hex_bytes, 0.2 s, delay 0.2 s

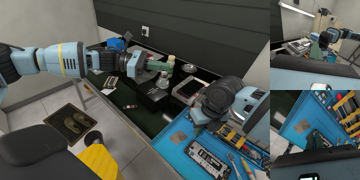R 240 436 257, -1 100 1, 99 1 15, 7. L 104 220 367, 97 0 -23, -23 0 -97, 0. Base. Camera 508, 0 66 75, 100 0 0

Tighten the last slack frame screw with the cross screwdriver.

8027FC800803802807F4F800800800800800800FEE800800800
